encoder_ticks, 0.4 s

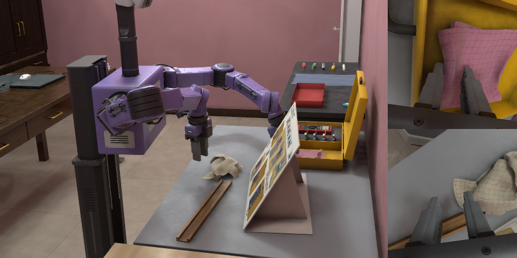R joints 126 53 63 141 -49 -83 130, 315 -121 97, 1 10 -99, 43 90 10, 32. L joints 88 31 84 88 -88 -82 -10, 624 103 29, 40 -4 -91, 91 -8 40, 27. Torso joints 636. Base. Camera 622 -1750 756, -19 93 -32, 98 18 -4
3486,2648,2769,3654,1489,1103,3531,32,3055,2404,3002,3046,1052,1120,1933,27,636,0,0,2048

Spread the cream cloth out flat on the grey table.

3480,2647,2766,3656,1478,1108,3532,32,3093,2386,3030,3009,1209,1004,1918,27,640,0,0,2048
